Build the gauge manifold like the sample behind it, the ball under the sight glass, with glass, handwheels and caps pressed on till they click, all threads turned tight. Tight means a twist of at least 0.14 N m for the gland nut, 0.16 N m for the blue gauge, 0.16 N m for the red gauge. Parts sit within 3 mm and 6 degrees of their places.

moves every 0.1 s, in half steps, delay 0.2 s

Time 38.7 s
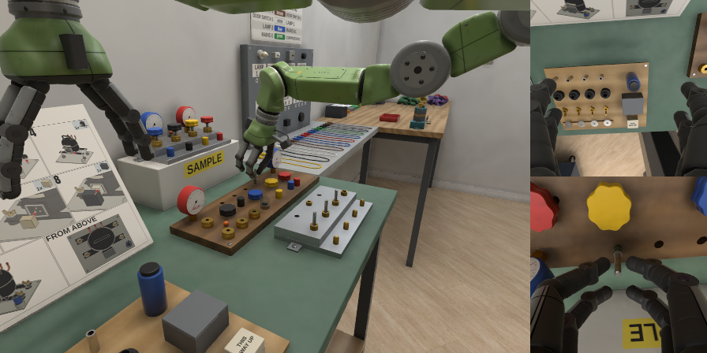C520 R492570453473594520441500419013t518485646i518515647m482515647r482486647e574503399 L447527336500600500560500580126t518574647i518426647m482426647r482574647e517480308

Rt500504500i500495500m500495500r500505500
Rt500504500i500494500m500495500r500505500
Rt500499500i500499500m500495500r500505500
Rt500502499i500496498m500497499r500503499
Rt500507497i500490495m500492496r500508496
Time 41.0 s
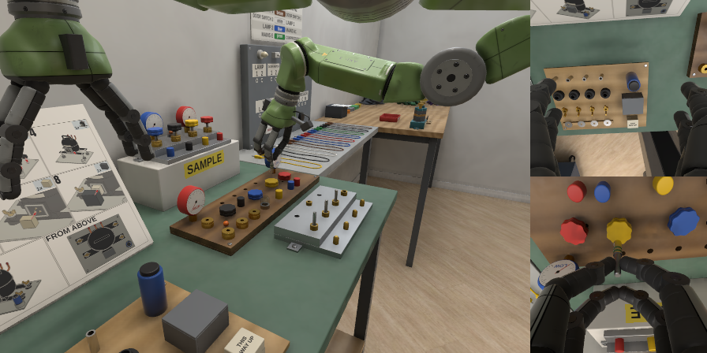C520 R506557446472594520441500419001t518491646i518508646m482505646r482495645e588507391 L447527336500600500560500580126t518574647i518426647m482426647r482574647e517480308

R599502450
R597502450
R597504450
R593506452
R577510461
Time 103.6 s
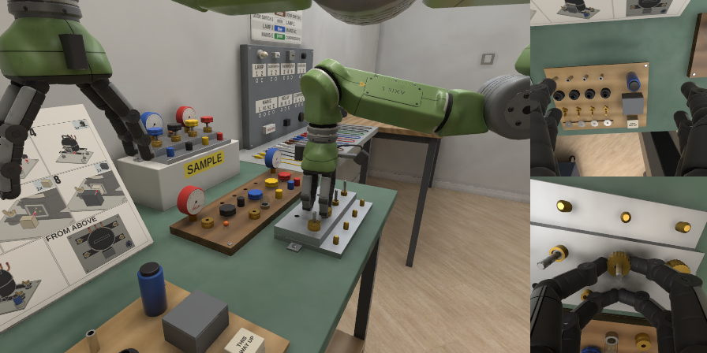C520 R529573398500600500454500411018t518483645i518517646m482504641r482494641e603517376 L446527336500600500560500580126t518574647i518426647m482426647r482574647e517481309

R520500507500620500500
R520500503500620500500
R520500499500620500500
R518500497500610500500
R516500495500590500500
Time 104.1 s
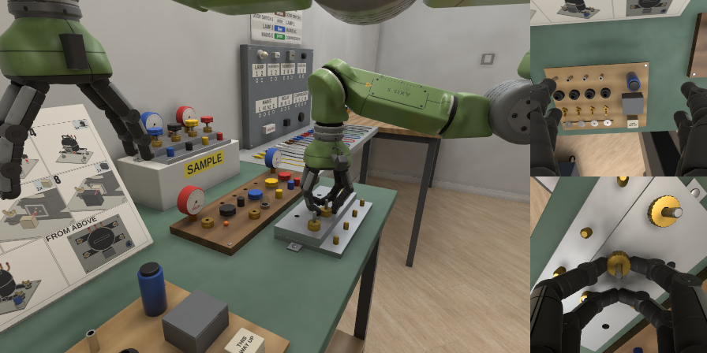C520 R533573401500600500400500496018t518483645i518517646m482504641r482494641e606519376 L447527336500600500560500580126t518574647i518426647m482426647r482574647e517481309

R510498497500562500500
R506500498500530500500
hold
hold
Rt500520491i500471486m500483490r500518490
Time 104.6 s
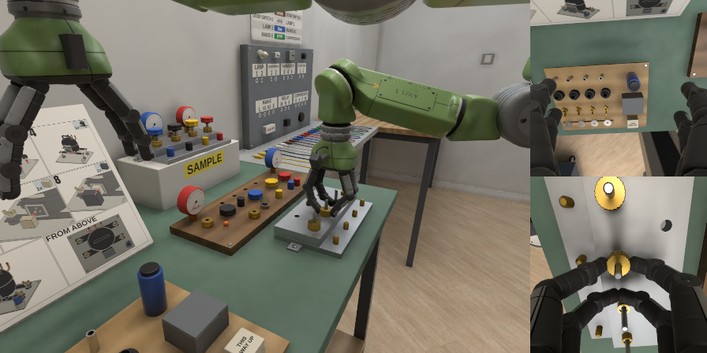C520 R536573400500600500420500560018t519483646i518517646m482504641r482494641e609520375 L447527336500600500560500580126t518574647i518426647m482426647r482574647e517481309

Rt500507497i500489496m500494497r500507497
Rt500499500i500501500m500501500r500499500
Rt500499500i500501500
Rt500499500i500501500m500501500r500499500
Rt500499500i500502500m500502500r500498500
Rt500495500i500505500m500508501r500492501
Rt500493500i500506500m500513503r500488503
Rt500496501i500503501m500513504r500488504
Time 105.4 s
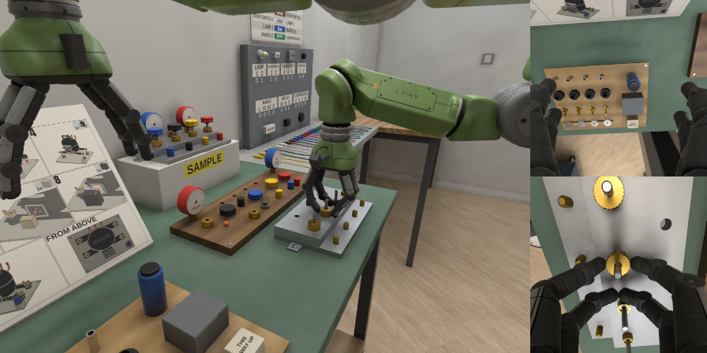C520 R536573400500600500420500560024t519480646i518520646m482508642r482491642e609520375 L447527336500600500560500580126t518574647i518426647m482426647r482574647e517481309

Rm500510503r500491503
R500498498500496500500m500506502r500494502
R496498496500472500500m500504501
R490496493500444500500
R489498489500412500500i500501500
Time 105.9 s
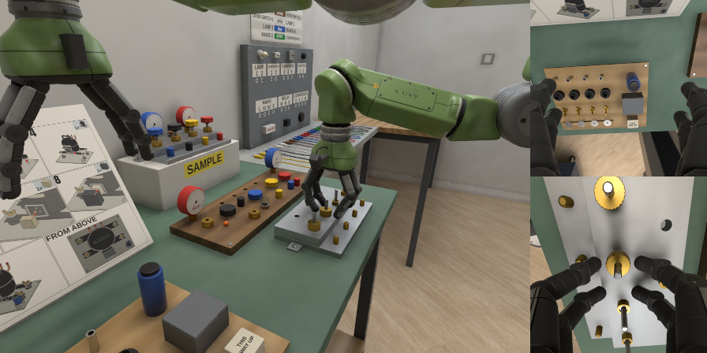C520 R536573400500600500418500558033t519475647i518524647m482523646r482477646e609520375 L447527336500600500560500580126t518574647i518426647m482426647r482574647e517481309

R491498485500394500500r500499500
R493500488500382500500
R497500492500380500500
R498498496500380500500
R500498498500382500500
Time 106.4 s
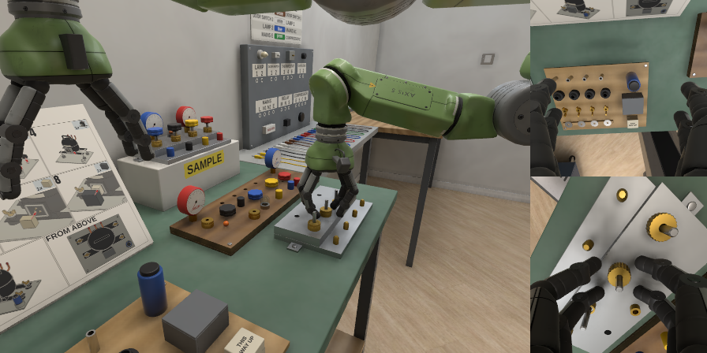C520 R533573397500600500403500477034t519475647i518525647m482524646r482475646e607519375 L447527336500600500560500580126t518574647i518426647m482426647r482574647e517481309

R500500498500382500500
R502500498500380500500
R502498498500380500500
R502498496500380500500
R502500496500380500500
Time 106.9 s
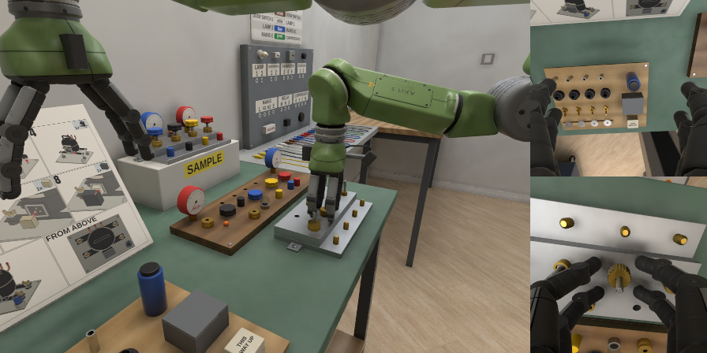C520 R533573396500600500472500404034t519475647i518525647m482524646r482475646e607518375 L447527336500600500560500580126t518574647i518426647m482426647r482574647e517481309

R502500496500382500500
R502498496500380500500
R504498496500380500500
R504498498500380502500
R506500498500382500500
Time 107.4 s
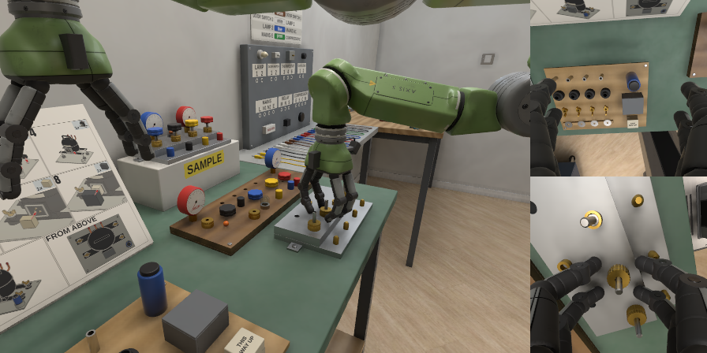C520 R533573396500600500570500428034t519475647i518525647m482524646r482475646e607516375 L447527336500600500560500580126t518574647i518426647m482426647r482574647e517481309

R506500498500382500500
R506500498500380500500
R510498493500380502500
R515498489500384502500
R519500489500398500500
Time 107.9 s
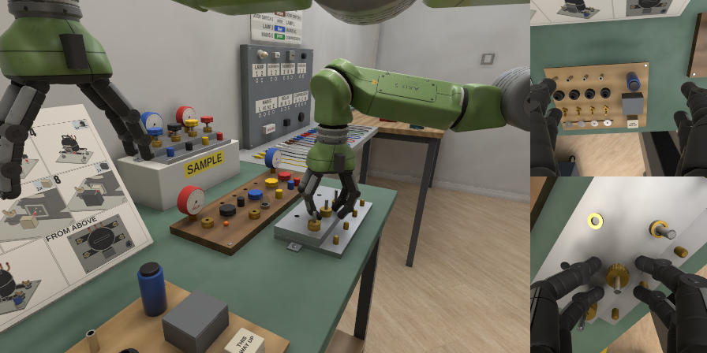C520 R534573395500600500597500525034t519475647i518525647m482524646r482475646e608514375 L447527336500600500560500580126t518574647i518426647m482426647r482574647e517481309

R518500493500420500500t500504499i500496499m500498500r500502500
R512500497500454500500t500509499i500491499m500493500r500508500
R506500500t500512500i500487500m500489500r500512500
Rt500507500i500492500m500492500r500508500
Rt500511495i500483493m500484493r500516493
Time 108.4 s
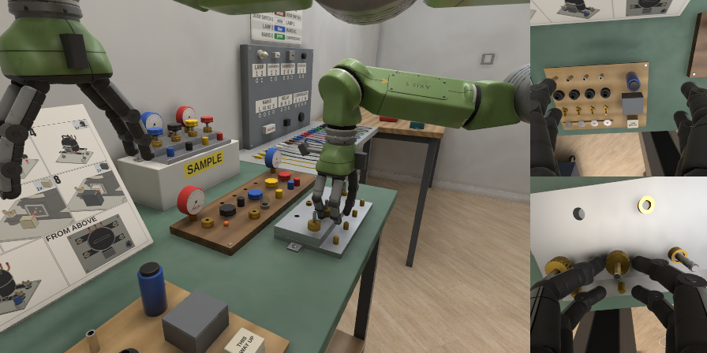C520 R537573393500600500559500581023t519481646i518520646m482520646r482479647e612512373 L447527336500600500560500580126t518574647i518426647m482426647r482574647e517481309

Rt500529483i500460474m500464477r500536476
Rt500541469i500447452m500454458r500547457
Rt500542469i500447452m500460464r500540463
Rt500544468i500445451m500459463r500542463
R502498500500504500500m500459464r500541463
R500498498500528500500
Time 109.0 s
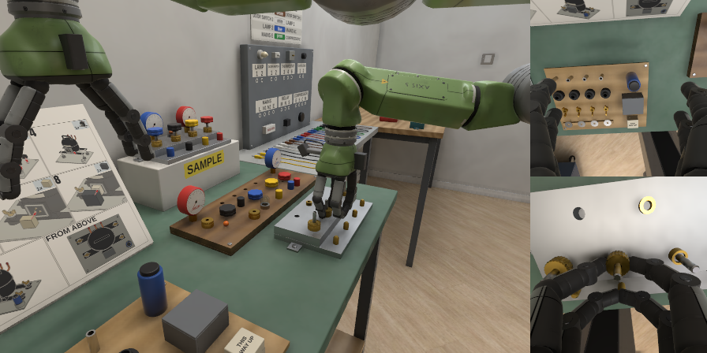C520 R537574393500600500559500580017t519483645i518516646m482504640r482496640e612512373 L446527336500600500560500580126t518574647i518426647m482426647r482574647e517481309

R496500496500558500500
R490500493502588502500
R486498493502608500500
R484498495500620500500
R484500499500622500500
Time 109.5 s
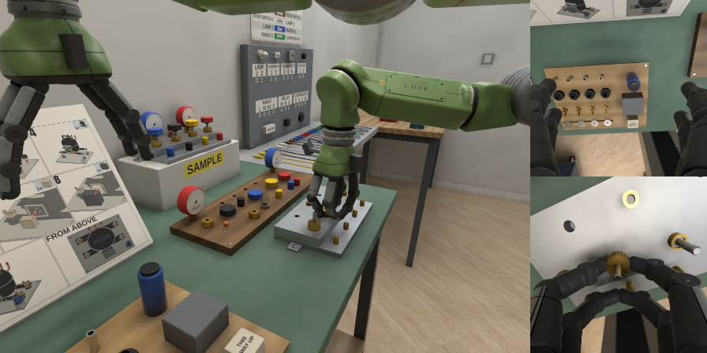C520 R536574392500600500584500555017t519483645i518517646m482504640r482496640e611513374 L447527336500600500560500580126t518574647i518426647m482426647r482574647e517481309

R484500503500622502500
R486498507500620502500
R487498511500620500500
R489500513500620500500
R493500516500620500500
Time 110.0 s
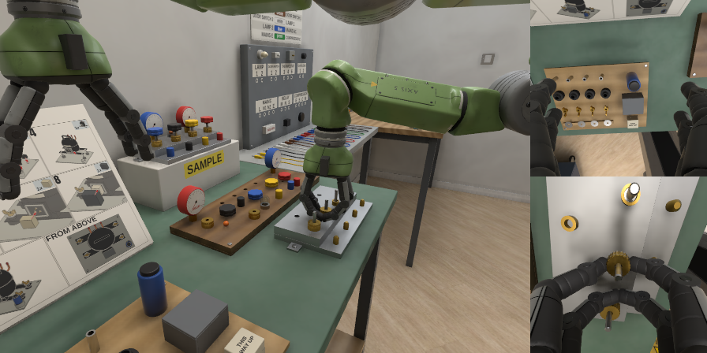C520 R531574392500600500589500455017t519484645i518517646m482504640r482496640e607515375 L446527336500600500560500580126t518574647i518426647m482426647r482574647e517481309

R497498518500620500500
R501498520500620500500
R505498520500620500500
R509498519500620500500
R511500517500620500500
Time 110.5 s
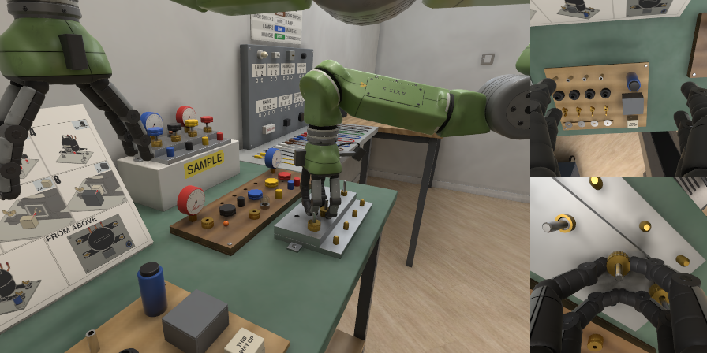C520 R529574396500600500504500400017t519484645i518517646m482504640r482496640e603517376 L446527336500600500560500580126t518574647i518426647m482426647r482574647e517481309

R515500515500620500500
R517498511500620500500
R520498507502620500500
R520498505500620500500
R522500501500620500500
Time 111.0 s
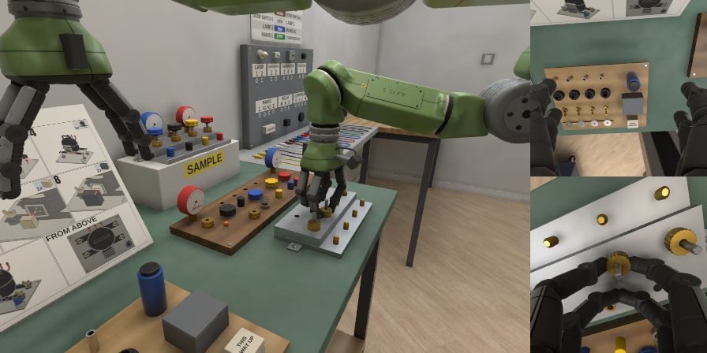C520 R531574400500600500415500447017t519484645i518517646m482504640r482496640e604519376 L447527336500600500560500580126t518574647i518426647m482426647r482574647e517481309

R520500497500616500500
R516498495500602500500
R512498495500580500500
R508498497500546500500
hold
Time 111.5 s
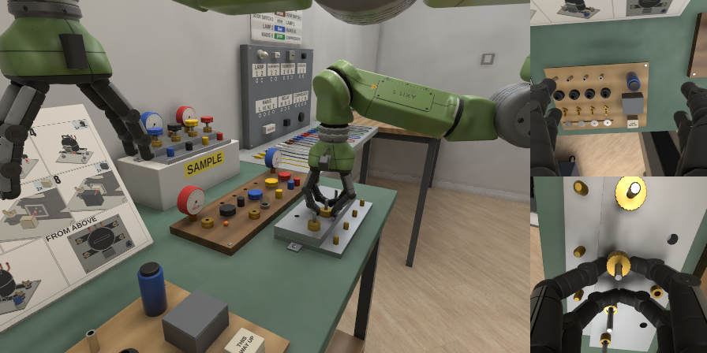C520 R536574400500600500410500544017t519484645i518517646m482504640r482496640e608520375 L447527336500600500560500580126t518574647i518426647m482426647r482574647e517481309

Rt500543470i500445450m500459463
hold
R502498500500504500500
R504498498500520500500
R506498496500536500500
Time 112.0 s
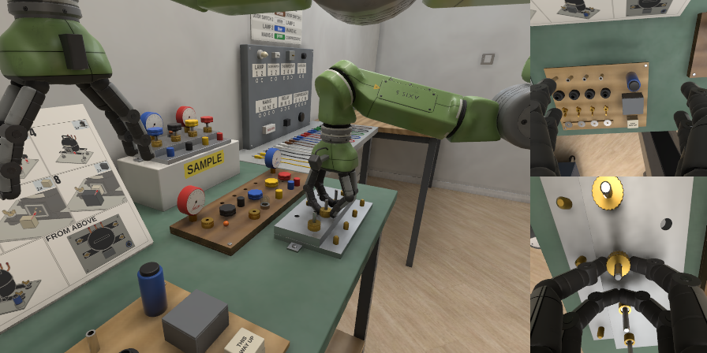C520 R536574400500600500421500561017t519484645i518517646m482504640r482496640e609521375 L446527336500600500560500580126t518574647i518426647m482426647r482574647e517481309

R506498496500530500500
hold
hold
hold
R502498500t500525488i500465481m500475485r500525485
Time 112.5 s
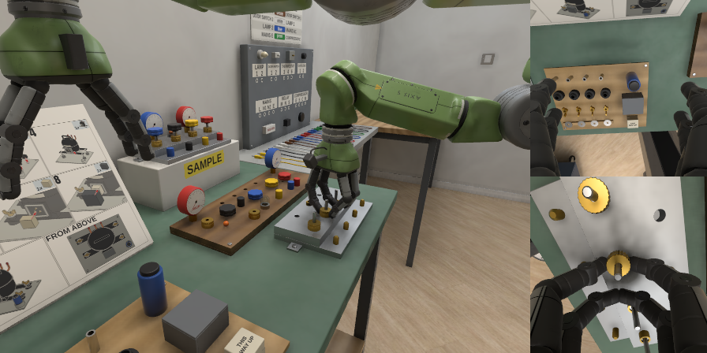C520 R537574399500600501433500575017t519484645i518517646m482504640r482496640e610521374 L447527336500600500560500580126t518574647i518426647m482426647r482574647e517481309

Rt500501500i500499500m500499500r500501500
R502496500t500499500i500501500m500501500r500499500
Rt500499499
Rt500499499i500500499m500501499r500500499
R502500500t500498499i500501499r500499499
Rt500494500i500505500m500510502r500489502
Rt500493501i500506500m500513504r500486504
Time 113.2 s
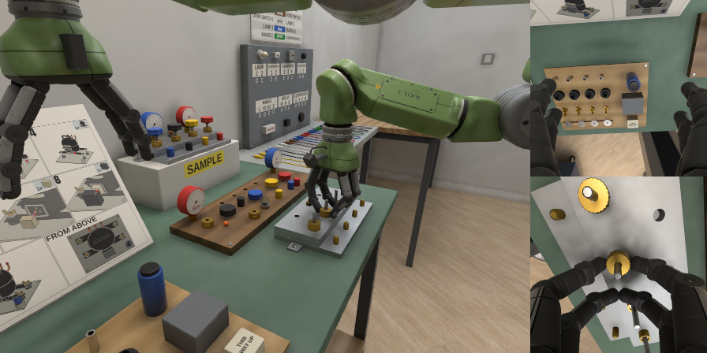C520 R537573399500600500433500575023t519480645i518519646m482507641r482493641e609521374 L447527336500600500560500580126t518574647i518426647m482426647r482574647e517481309

Rt500496501m500513504r500487504
Rt500500501i500502501m500509503r500491503
R502494500m500506502
R502474500r500497501
R500450500500494502500
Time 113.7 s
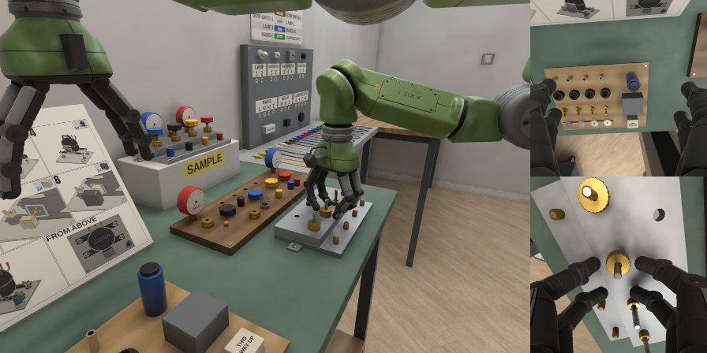C520 R537574399500600500433500575035t519474646i518525646m482521645r482478645e609521374 L447527336500600500560500580126t518574647i518426647m482426647r482574647e517481309

R490436499500468500500
R482436497500438500500
R472460496500412500500
R470488498500398498500
R466504498500392498500
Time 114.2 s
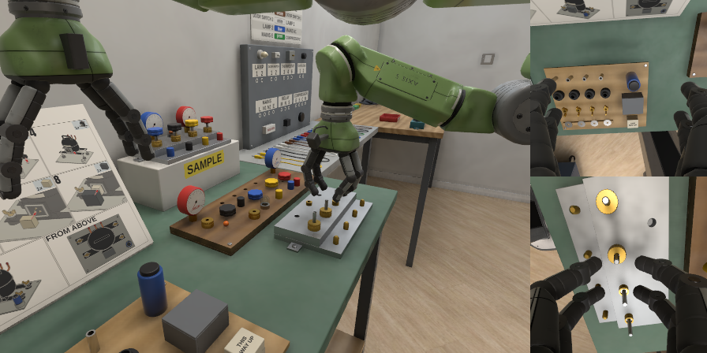C520 R535562399500600500419499559034t519475647i518525647m482524646r482476646e606518375 L447527336500600500560500580126t518574647i518426647m482426647r482574647e517481309

R466508498500392500500
R468508498500390500500
R468506498500390500500
R468506498500390502500
R466508496500390502500
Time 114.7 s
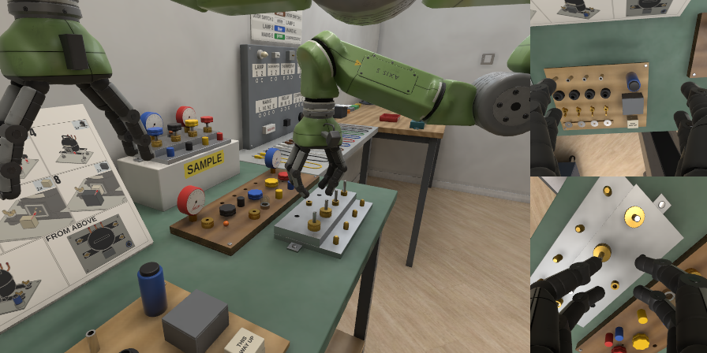C520 R526562399501600500405501470034t519475647i518525647m482524646r482476646e598515377 L446527336500600500560500580126t518574647i518426647m482426647r482574647e517481309

R468508498500392500500
R468506498500392500500
R468506498500392502500
R466506498500390502500
R468506498500390500500
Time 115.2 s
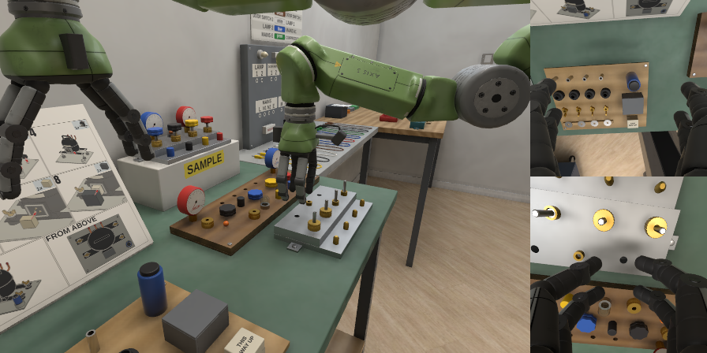C520 R517564398501600500470500405034t519475647i518525647m482524646r482476646e591512379 L447527336500600500560500580126t518574647i518426647m482426647r482574647e517481309

R468506498500390500500
R468508496500392502500
R468506498500392502500
R468506498500392502500e468476504 Le498502502
R468506498500390502500
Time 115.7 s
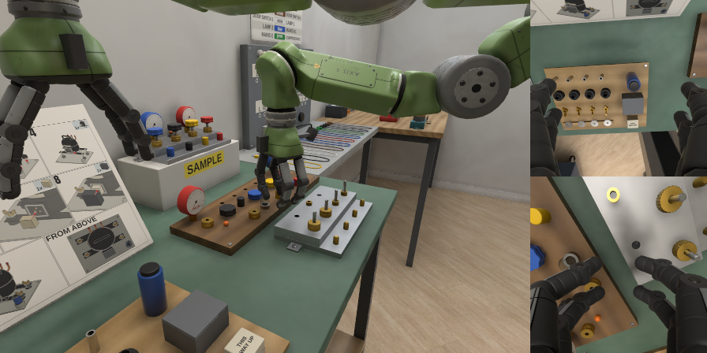C520 R508566397501600500562499421034t519475647i518525647m482524646r482476646e583509380 L446527336500600500560500580126t518574647i518426647m482426647r482574647e517481309

R468508498500392502500
R470512498500398502500
R476518499502418502500
R484524499500440502500
R494518500500468502500
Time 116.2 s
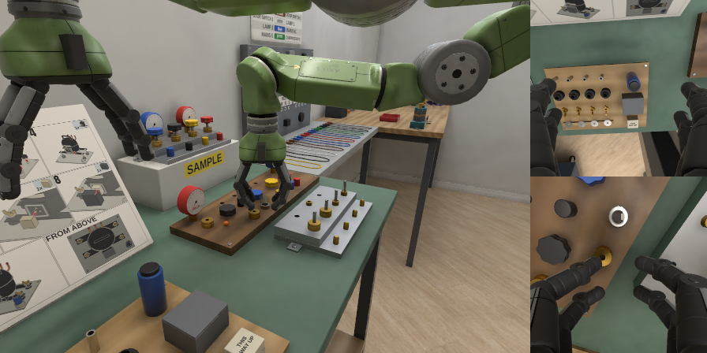C520 R499569397501600500600499504034t519475647i518525647m482524646r482476646e575504381 L446527336500600500560500580126t518574647i518426647m482426647r482574647e517481309

hold
hold
R502498500500500500500
R502498500
hold
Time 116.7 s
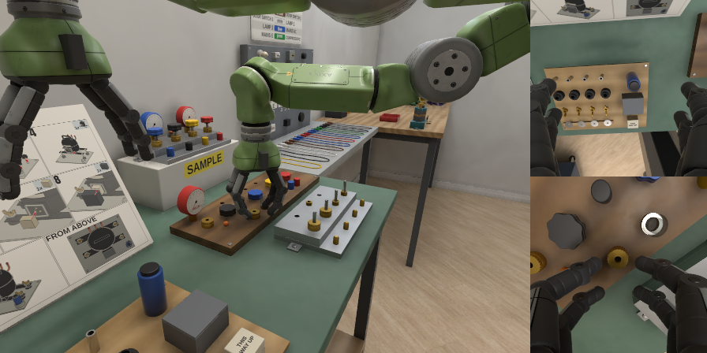C520 R497572397500600500595500531034t519475647i518525647m482524646r482476646e573503381 L446527336500600500560500580126t518574647i518426647m482426647r482574647e517481308

hold
hold
R502506500500498500500
R504516500500494500500
R504520500
R504516500t500503500i500497500m500498500r500502500
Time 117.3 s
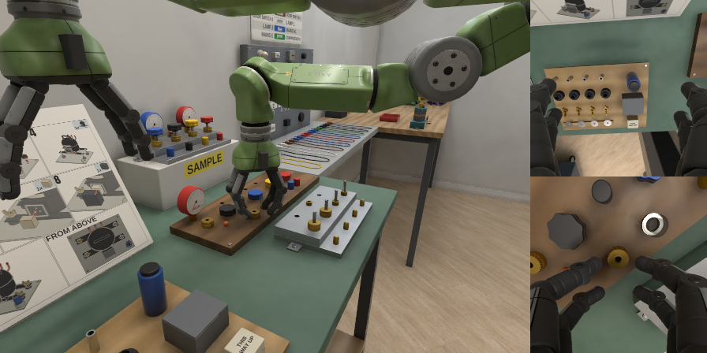C520 R497573397500600500595500532034t519475647i518525647m482524646r482476646e572503381 L446527336500600500560500580126t518574647i518426647m482426647r482574647e517481308

R502510500502498502500t500508500i500491500m500492500r500508500
R502506500t500512500i500487500m500489500r500511500
Rt500505500i500495499m500495500r500505500
Rt499503498i500494497m500496498r500504498
Rt499507496i500487494m500492496r500508496
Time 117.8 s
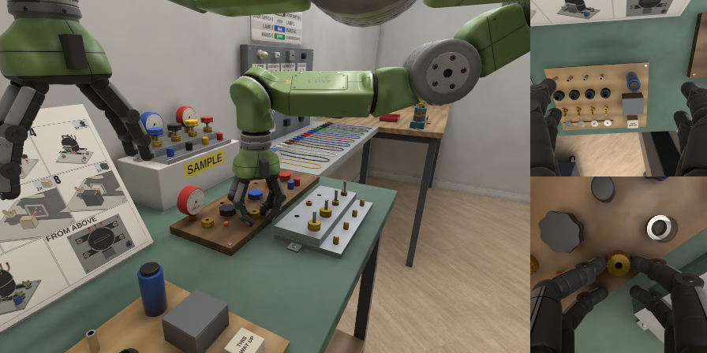C520 R497576397500600500594500535021t519482647i518519647m482518647r482482646e572504381 L446527336500600500560500580126t518574647i518426647m482426647r482574647e517481308

Rt500510495i500483493m500488494r500512494
Rm500491496r500509496
Rt500512496i500483494m500493498r500506498
Rm500496499
hold
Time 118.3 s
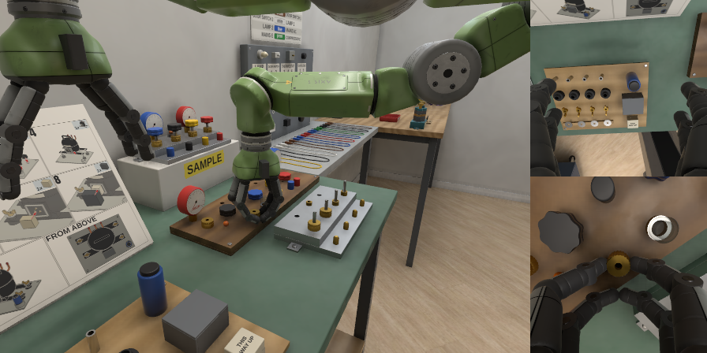C520 R497577397500600500594500535020t518482646i518518646m482507642r482493641e572504381 L446527336500600500560500580126t518574647i518426647m482426647r482574647e517481309

R504494500
R514478503500498500500
R528460506500492500500
R555454511500480500500
R583460515500470500500
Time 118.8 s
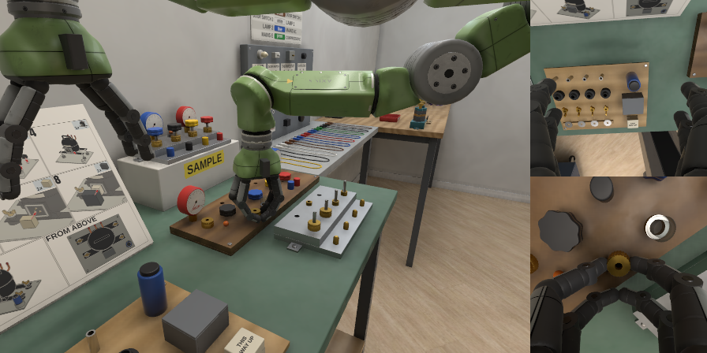C520 R498575397500600500593500536019t518483646i518518646m482506642r482493642e573504381 L446527336500600500560500580126t518574647i518426647m482426647r482574647e517481308

R603468520500464498500
R607472523500462498500
R607476523498462498500
R607478521500462498500
R605480521500462498500
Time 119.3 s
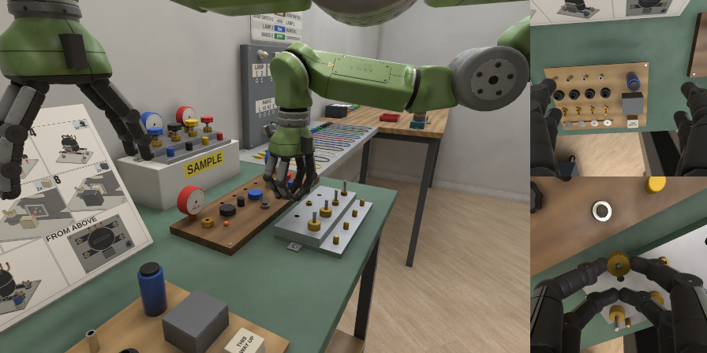C520 R517566401499600500582500558019t518483646i518518646m482506642r482493642e592506379 L447527336500600500560500580126t518574647i518426647m482426647r482574647e517481308

R601484520500462498500
R583496517500470498500
R559508512500480498500i499483494
R532510506500488498500i499483494
Ri499483494
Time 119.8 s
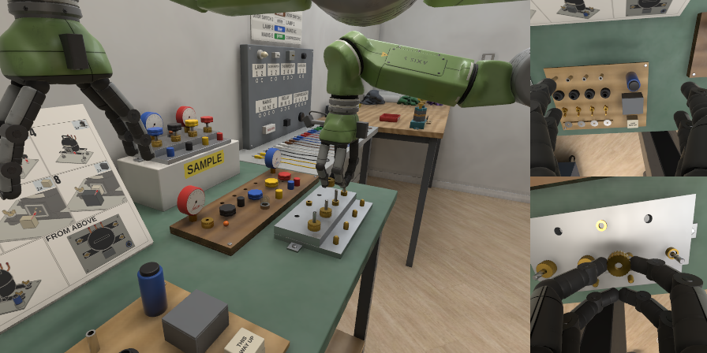C520 R542561406499600500560501580019t518483646i518518646m482506642r482493642e612505374 L447527336500600500560500580126t518574647i518426647m482426647r482574647e517481309

R502502500i498483494
Ri498483494
Ri498483494
R502506498i498483494
R500514498i498483494
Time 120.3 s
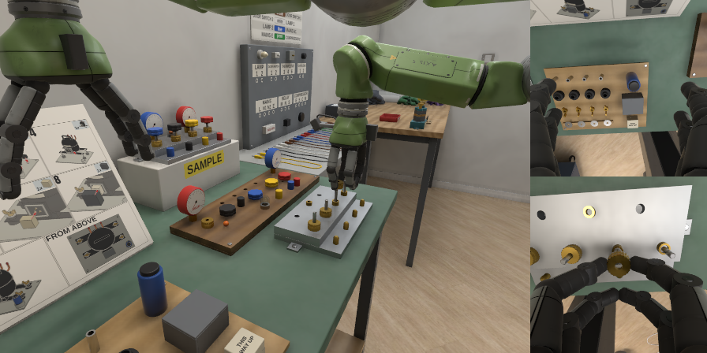C520 R546563407500600500556500583019t518483646i518518646m482506642r482493642e615505373 L446527336500600500560500580126t518574647i518426647m482426647r482574647e517481309

R500518500i498483494
R500516500i498483494
R502514500i498483494
R502512498i498483494
Ri498483494
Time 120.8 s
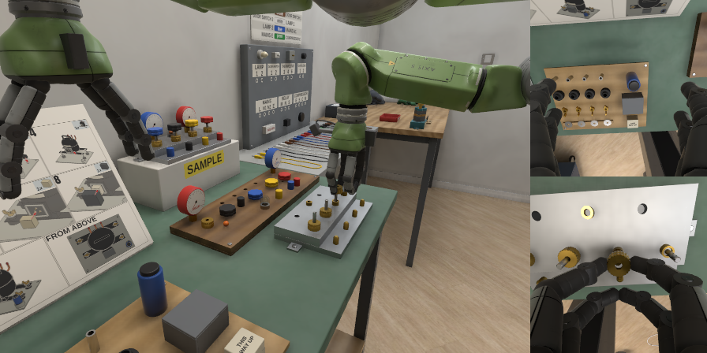C520 R546566407500600500556500583019t518483646i518518646m482506642r482493642e615506373 L447527336500600500560500580126t518574647i518426647m482426647r482574647e517481309

Ri498483494
Ri498483494
Ri497483494
R502500500i497483494
R502510500t501511496i497483494
R502518500i497483494
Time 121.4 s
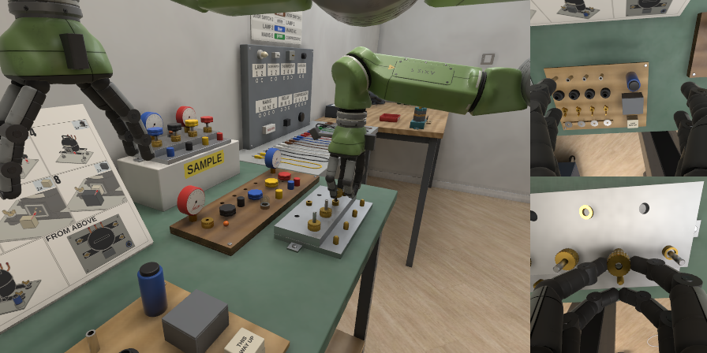C520 R546568407500600500556500583019t518483646i518518647m482506642r482493642e615507373 L447527336500600500560500580126t518574647i518426647m482426647r482574647e517481309

R502522500i497483494
R502520500502506500500i497483494
R498512496502530500500i497483494
R496504494500558502500t500512495i497484494
R490502493500588502500i497484494
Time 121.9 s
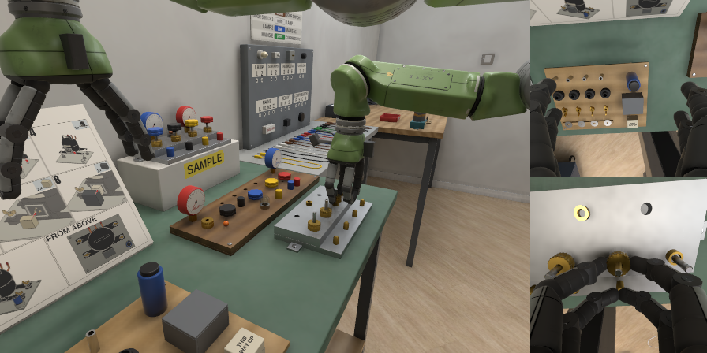C520 R546572407500600500557500582019t519482646i518518646m482506642r482493642e615508373 L447527336500600500560500580126t518574647i518426647m482426647r482574647e517481309

R488502493500608500500i497484494
R484500495500618500500i497484494
R484500499498620500500i497484494
R484500503498620500500i497484494
R486500505500622500500i497484494
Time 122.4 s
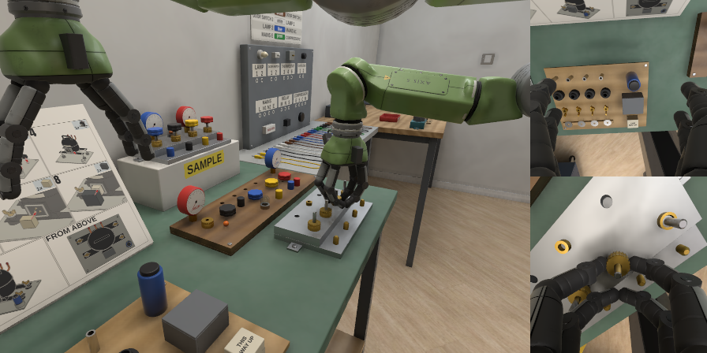C520 R543573405500600501598500520019t519482646i518518646m482506642r482493642e613510373 L447527336500600500560500580126t518574647i518426647m482426647r482574647e517481309

R487500509500622500500i497484494
R489500511500622502500i497483494
R493500516500620502500i497484494
R495500516500620500500i497483494
R499500518500620500500i497483494
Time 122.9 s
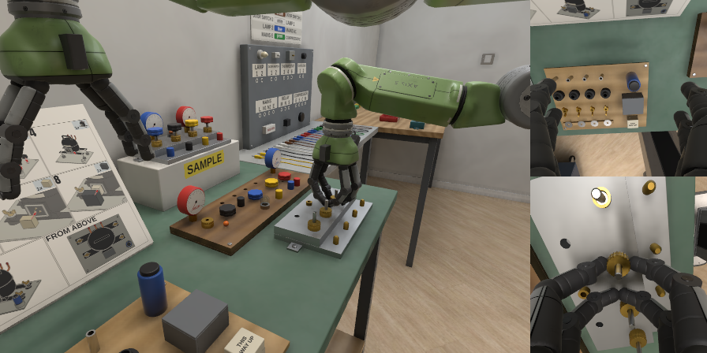C520 R538573407500600500565500424019t519483646i518518646m482506642r482493642e609513375 L446527336500600500560500580126t518574647i518426647m482426647r482574647e517481309

R503500518500622500500i497483494
R507500516500620500500i497483494
R511500517500620500500i497483494
R513500513500620502500i497483494
R515500511500622502500i497483494
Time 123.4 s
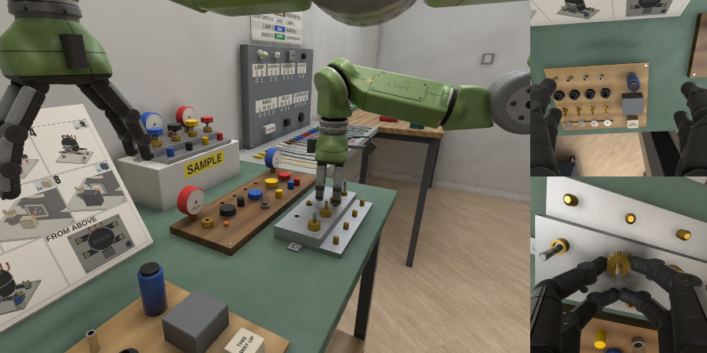C520 R538573411500600500465500406019t519483646i518518646m482506642r482493642e607515377 L446527336500600500560500580126t518574647i518426647m482426647r482574647e517481309

R518500507500622500500i497483494
R520500505500622500500i497483494
R520500501500620500500i497483494
R520500497500618500500i497483494
R516500495500602500500i497483494
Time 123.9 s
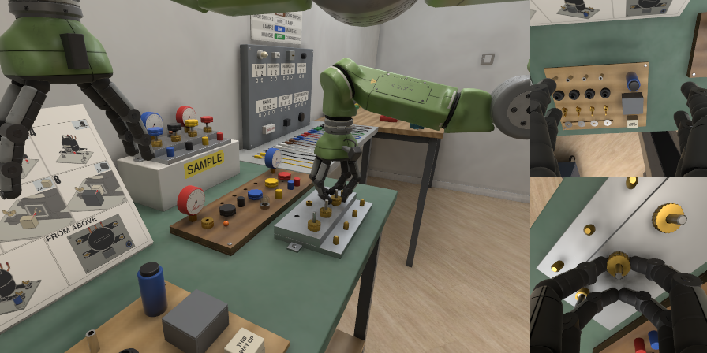C520 R541573414500600500401500485019t519483646i518518646m482506642r482493642e608517376 L447527336500600500560500580126t518574647i518426647m482426647r482574647e517481309

R512500495500580500500i497483494
R508500497500546500500i497483494
Ri497483494
Ri497483494
Ri497483494
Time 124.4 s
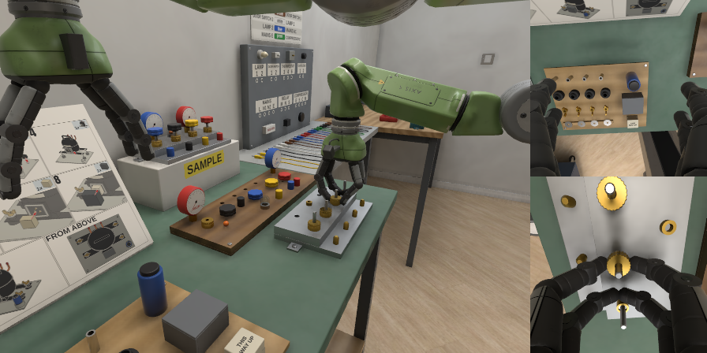C520 R545573413500600500419500559019t519483646i518518647m482506642r482493642e611519375 L447527336500600500560500580126t518574647i518426647m482426647r482574647e517481309

R502500500500500500500t500509497i498487496m500497499r500503499
Rt500503499i499496499m500499500r500501500
Rt500499500i500501500m500501500r500499500
Rt500499500i500501500m500501500r500499500
Rt500498500i500502500m500502500r500498500
Rt500498500i500502500m500503500r500497500
Rt500494500i500505500m500509501r500491501
Rm500512503r500488503
Rt499497500m500512503r500488503
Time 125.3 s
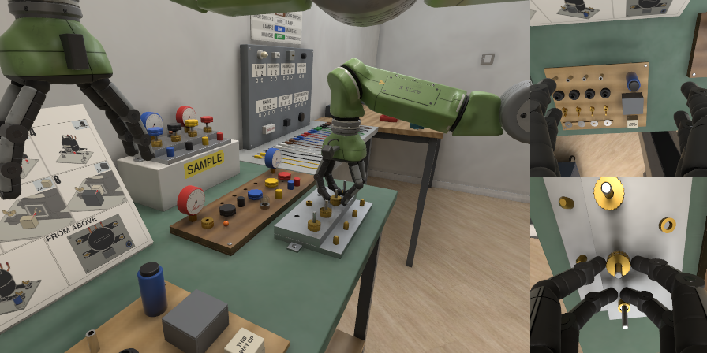C520 R545573413500600500420500560026t519479646i518521647m482509642r482490642e611519375 L447527336500600500560500580126t518574647i518426647m482426647r482574647e517481309

Rm500509502
R500498498500496500500m500505501r500495501
R496496496500472500500m500503501r500497501
R490496493500444500500m500502501
R489498489500414500500
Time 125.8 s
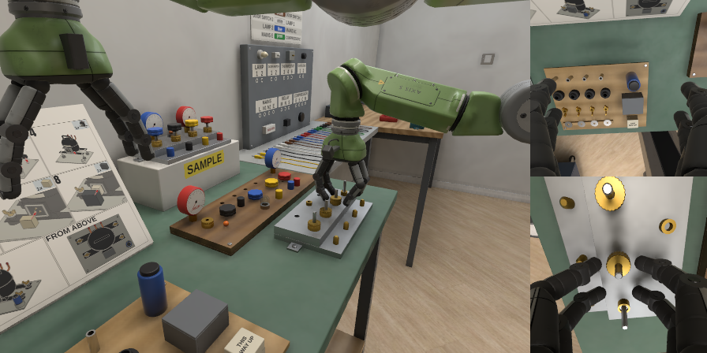C520 R545573413500600500419500558034t518475646i518525647m482523646r482477646e611519375 L447527336500600500560500580126t518574647i518426647m482426647r482574647e517481309

R489498485500394500500
R493498488500384500500
R498498492500382500500
R500498498500382500500
R500500498500382500500
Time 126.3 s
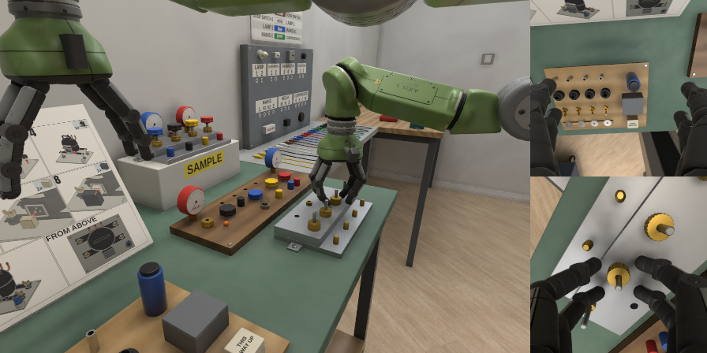C520 R542572410500600500402500478034t518475646i518525647m482525647r482476646e610517375 L447527336500600500560500580126t518574647i518426647m482426647r482574647e517481309

R500500498500382500500
R500500496500382500500
R500498496500382500500
R502500496500382500500
R502498498500382500500
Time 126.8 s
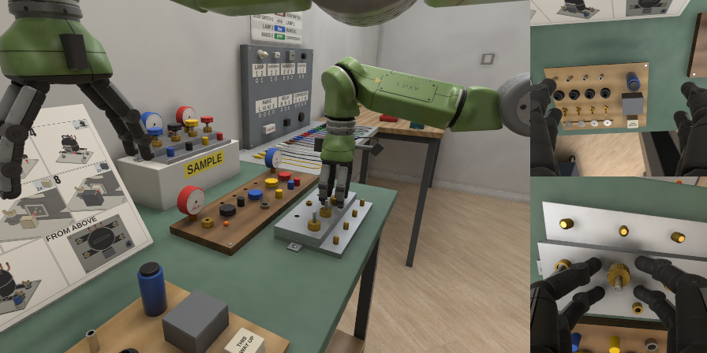C520 R541572410500600500470500405034t518475646i518525647m482525647r482476646e610516375 L447527336500600500560500580126t518574647i518426647m482426647r482574647e517481309

R502498498500382500500
R504498496500382500500
R504500496500382500500
R504500498500382502500
R504500498500382502500
